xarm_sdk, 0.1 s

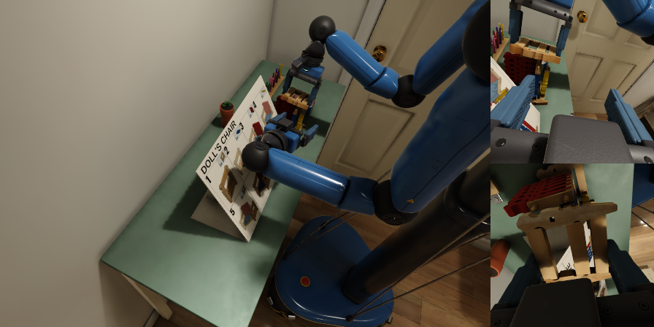R 447 -71 181, 0 24 -97, -99 -12 -3, 83. L 365 74 217, 0 -98 -22, -99 -3 12, 94. Base. Camera 151 667 784, 34 -52 -79, -79 -61 6
right.set_servo_cartesian([446.8, -71.5, 180.8, -178.0, 13.6, -82.5])
right.set_gripper_position(753)
left.set_servo_cartesian([364.5, 74.1, 216.7, 151.8, -75.6, -60.9])
left.set_gripper_position(850)
base.move(0.0, 0.0, 0.0)

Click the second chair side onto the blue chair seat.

right.set_servo_cartesian([451.0, -84.0, 159.9, -179.2, 3.1, -78.7])
right.set_gripper_position(666)
left.set_servo_cartesian([364.5, 74.2, 216.7, 151.8, -75.7, -60.8])
